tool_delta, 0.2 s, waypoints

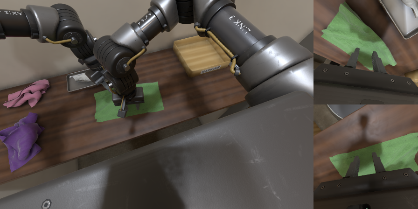R -106 536 262, -2 100 1, -99 -2 -14, 36. L -195 512 356, 21 97 -11, 64 -5 77, 36. Base. Camera 601, 0 89 46, 100 0 0

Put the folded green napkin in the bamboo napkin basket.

R501504503501500498500 L502512509505498515500 B500500500
